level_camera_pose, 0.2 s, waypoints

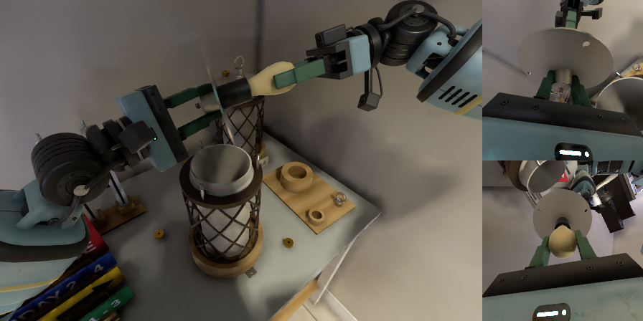R 59 150 371, -94 26 -20, 11 -33 -94, 46. L -52 178 346, 76 -10 65, 29 93 -20, 33. Base. Head -12 41. Camera 1357, 0 66 75, 100 0 0
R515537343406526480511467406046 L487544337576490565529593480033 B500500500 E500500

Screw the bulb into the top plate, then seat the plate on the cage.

R515537343406526480514477404041 L487544337576490565530593480023
